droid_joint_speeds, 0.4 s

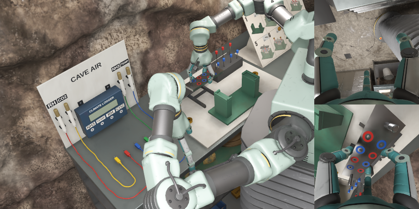R joints 103 45 -113 98 -109 90 -135, 514 -266 137, 0 -1 -100, 94 -35 0, 68, tips 0 -43 147, 32 25 148, -33 25 150. L joints 121 65 -86 127 -109 135 -73, 324 300 346, 0 0 -100, 0 -100 0, 142, tips 0 82 147, 71 -41 147, -71 -41 147. Torso joints 427. Base. Camera -70 863 1159, 45 -59 -67, -86 -50 -14

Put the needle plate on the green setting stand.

[0.26, 0.38, 0.01, 0.82, -0.09, 0.17, 0.37, 0.63, 0.000, 0.000, 0.000, 0.000, 0.000, 0.000, 0.000, 0.000, 0.000, 0.00, 0.00, 0.00, 0.00, 0.00, 0.00, 0.00, 0.00, 0.000, 0.000, 0.000, 0.000, 0.000, 0.000, 0.000, 0.000, 0.000, 0.000, 0.000, 0.000, 0.000]
